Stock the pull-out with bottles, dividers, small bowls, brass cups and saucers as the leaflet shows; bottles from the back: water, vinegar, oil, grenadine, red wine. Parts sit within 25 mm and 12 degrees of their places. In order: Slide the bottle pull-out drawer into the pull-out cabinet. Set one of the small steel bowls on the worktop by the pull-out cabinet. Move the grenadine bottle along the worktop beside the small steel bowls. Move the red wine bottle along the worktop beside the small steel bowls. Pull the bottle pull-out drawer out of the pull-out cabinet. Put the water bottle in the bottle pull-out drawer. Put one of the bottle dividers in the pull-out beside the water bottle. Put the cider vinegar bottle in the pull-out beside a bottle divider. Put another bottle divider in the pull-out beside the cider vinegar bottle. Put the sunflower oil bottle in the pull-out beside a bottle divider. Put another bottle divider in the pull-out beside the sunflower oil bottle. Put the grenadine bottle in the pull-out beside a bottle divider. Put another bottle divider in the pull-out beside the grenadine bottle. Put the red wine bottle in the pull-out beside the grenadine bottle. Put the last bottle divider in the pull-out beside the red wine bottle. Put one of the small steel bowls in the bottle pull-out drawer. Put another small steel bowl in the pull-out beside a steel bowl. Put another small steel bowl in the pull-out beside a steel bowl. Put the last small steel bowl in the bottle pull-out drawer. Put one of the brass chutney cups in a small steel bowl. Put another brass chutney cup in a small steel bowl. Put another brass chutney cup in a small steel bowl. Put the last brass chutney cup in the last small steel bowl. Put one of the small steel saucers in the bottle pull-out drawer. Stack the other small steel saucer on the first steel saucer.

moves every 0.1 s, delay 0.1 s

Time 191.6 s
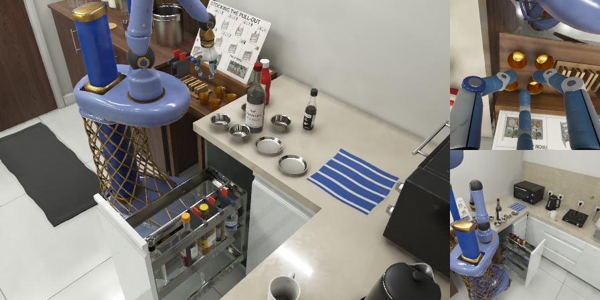C540 R481722643501600500461501592027t500478646i519511646m481511646e430601617

R473493547501491501500
R473493547501491501500
R473493546501492501500
R473493546501492501500
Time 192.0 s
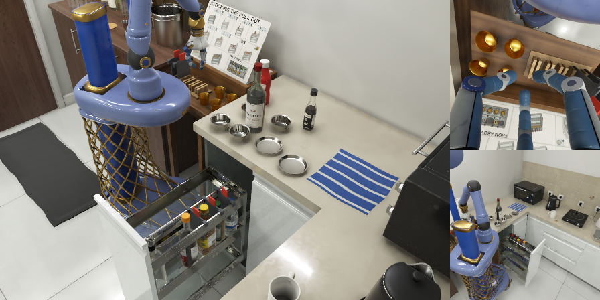C540 R469719663501600500449501586027t500478646i519511646m481511646e427601620

R473493547501491501500
R474494547501491501500
R474494547501491501500
R474494545501492501500e506505522
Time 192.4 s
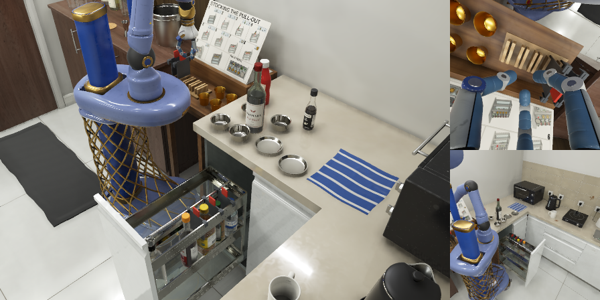C540 R458716684501600500438501579027t500478646i519511646m481511646e429602626

R476497540501493501500
R480502533500494501500
R488505522500496501500
R493506513501498501500
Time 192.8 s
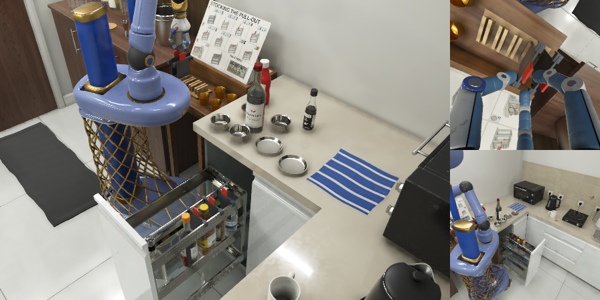C540 R448716701500600499430501572027t500478646i519511646m481511646e433605637

R497504505
R499501501501499500500
R500500500
hold
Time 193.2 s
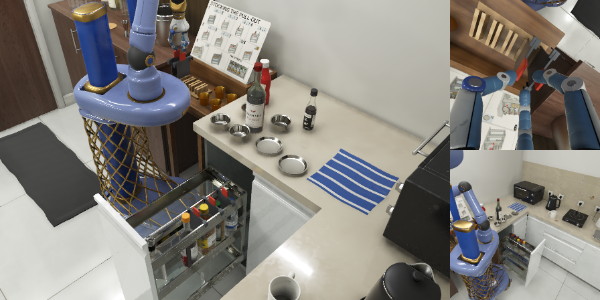C540 R447717702500600500429500571027t500478646i519511646m481511646e434606639

R501500500
R501503500
R502508499
R503514499
R502517499t500502500i498499500m502499500
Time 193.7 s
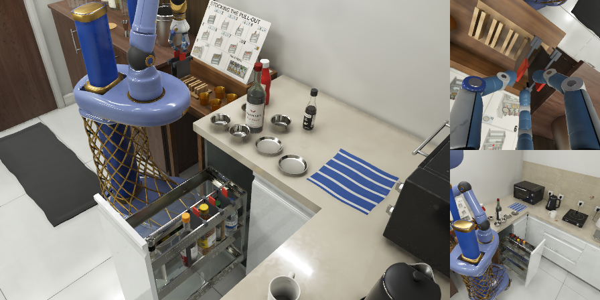C540 R448719702500600500429500571027t500478646i519511646m481511646e435607640

R501516499t500504500i496498500m504498500
R500513499
R500507499t500504500i496498500m504498500
Rt500504500i496498500m504498500
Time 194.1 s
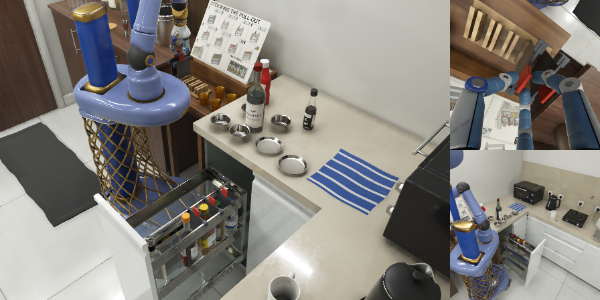C540 R448726702500600500429500571021t500481646i516509646m484509646e437608643

Rt500504500i496497500m504498500
Rt500504500i496497500m504498500
Rt500504500i496497500m504498500
R500500500t500504500i496497500m504498500
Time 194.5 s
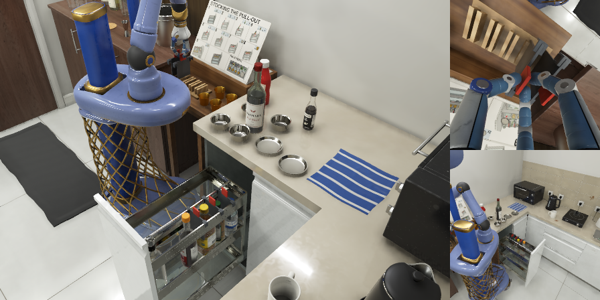C540 R448726702500600500429500571011t500486646i512507647m488507647e437609643

Rt500499500i495497500m504497500
Ri495496500m500499500
R500499500t500501499i496497499m501499499
R500495500t500507497i493496495m507496496
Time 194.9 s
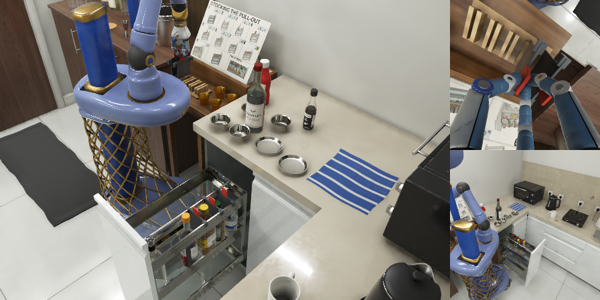C540 R448726702500600500429500571007t500485647i508505648m491505647e437609643

R500490500t500512495i488493491m513493492
R501480499t500515493i485490488m516490489
R503472497500501500500m515491490
R508470490i486490490
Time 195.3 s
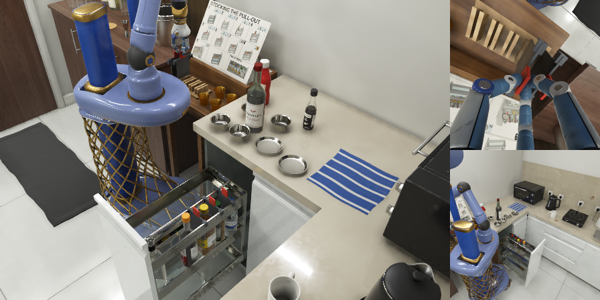C540 R448721702500600500429500571002t500488646i505504646m494505645e435607640

R515473482500501500500i487491490
R524479473500502500500
R530485465500503500500
R533488461499504500500
